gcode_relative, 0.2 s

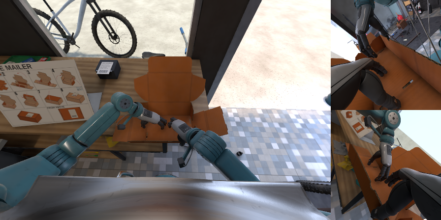R 332 -41 64, 11 8 -99, 86 49 14, 79, tips 15 0 124, 21 93 125, 4 94 126. L 390 70 17, 1 -1 -100, -1 100 -1, 78, tips 15 1 125, 21 -92 125, 4 -93 125. Base. Head 1 57. Camera 122 2 594, 54 1 -84, 2 -100 0

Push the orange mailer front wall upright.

T1 G91 G1 X2.1 Y7.0 Z-20.2 A-2.5 B4.9 C-7.6 S78.2
T2 G91 G1 X0.0 Y0.0 Z0.0 A0.0 B0.0 C0.0 S76.6
